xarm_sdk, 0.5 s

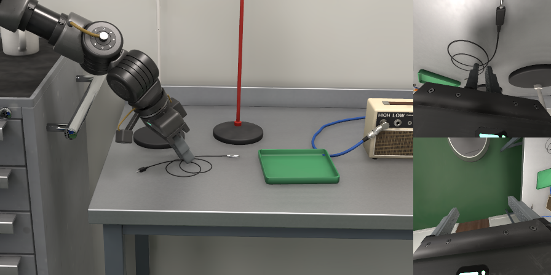R 451 73 468, 0 0 -100, 0 100 0, 110. L 349 591 15, 44 26 -86, -51 86 0, 16. Camera 402 -658 579, -1 92 -39, 100 1 1
right.set_servo_cartesian([450.7, 72.5, 468.4, -180.0, 0.0, -179.9])
right.set_gripper_position(850)
left.set_servo_cartesian([349.1, 591.2, 15.4, -180.0, 30.9, -149.0])
left.set_gripper_position(123)

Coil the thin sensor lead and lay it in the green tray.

right.set_servo_cartesian([450.9, 72.5, 468.3, -180.0, 0.0, -179.9])
left.set_servo_cartesian([349.1, 591.2, 15.3, -179.9, 30.9, -149.0])
left.set_gripper_position(34)
